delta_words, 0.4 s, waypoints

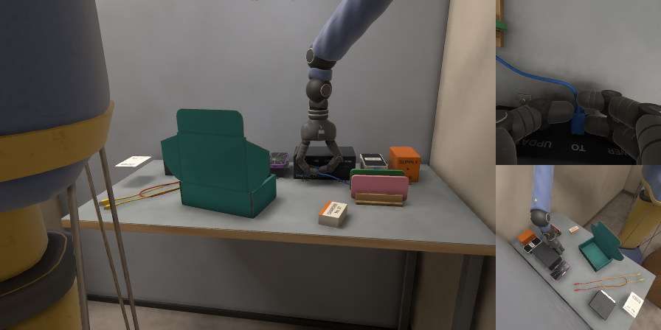R 207 364 1009, 0 100 -1, -99 0 14, 6, tips 0 -17 158, 15 7 161, -15 16 159. Base. Camera 400, -1 31 95, 100 5 0

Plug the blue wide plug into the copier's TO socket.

R away 1 tipaway 0 close 6t500519488i500484491m500485492 B500500500
